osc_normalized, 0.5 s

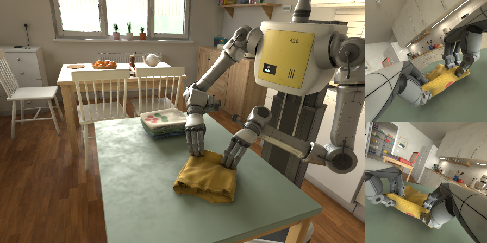R 560 18 43, 13 42 -90, 73 58 37, 5, tips 17 42 133, 25 62 135, 7 63 135, -11 58 132. L 507 102 26, 53 1 -85, -76 -44 -48, 4, tips 17 -43 133, 24 -62 136, 6 -63 135, -12 -58 132. Camera 1066 560 489, -56 -72 -41, -80 59 5

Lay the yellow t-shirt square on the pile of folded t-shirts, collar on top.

[0.017, 0.009, 0.046, -0.016, 0.051, -0.017, 1.00, 0.000, 0.000, 0.000, 0.000, 0.000, 0.000, 0.000, 0.000, 0.000, 0.000, 0.000, 0.000, 0.020, 0.014, 0.052, -0.012, 0.055, -0.026, 1.00, 0.000, 0.000, 0.000, 0.000, 0.000, 0.000, 0.000, 0.000, 0.000, 0.000, 0.000, 0.000]
